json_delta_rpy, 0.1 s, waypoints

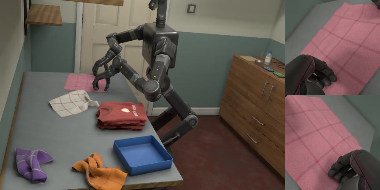R 369 -86 18, 1 0 -100, 97 24 1, 37, tips 15 21 124, 21 73 125, 4 73 126, -13 73 122, -28 75 110. L 385 147 18, 0 -1 -100, -90 44 -1, 37, tips 15 -21 124, 21 -73 126, 4 -73 126, -13 -73 121, -28 -75 109. Base. Camera 636 1921 784, -26 -88 -40, -96 23 13

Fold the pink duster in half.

{"right": {"position": {"x": -0.7, "y": 0.1, "z": -7.1}, "rotation": {"roll": 0.2, "pitch": 0.0, "yaw": 0.4}, "thumb": {"thumb_x": 0.0, "thumb_y": 0.0, "thumb_z": 0.5}, "index": {"index_x": -0.1, "index_y": 0.0, "index_z": 0.3}, "middle": {"middle_x": 0.0, "middle_y": 0.1, "middle_z": 0.0}, "ring": {"ring_x": 0.0, "ring_y": -0.4, "ring_z": -0.1}, "little": {"little_x": 0.1, "little_y": 0.2, "little_z": 0.0}}, "left": {"position": {"x": -0.8, "y": -0.1, "z": -7.0}, "rotation": {"roll": 0.0, "pitch": 0.0, "yaw": -0.5}, "thumb": {"thumb_x": 0.1, "thumb_y": 0.6, "thumb_z": 0.8}, "index": {"index_x": 0.0, "index_y": -0.1, "index_z": 0.0}, "middle": {"middle_x": 0.0, "middle_y": -0.1, "middle_z": 0.0}, "ring": {"ring_x": 0.0, "ring_y": -0.1, "ring_z": 0.0}, "little": {"little_x": 0.1, "little_y": 0.7, "little_z": 0.0}}}
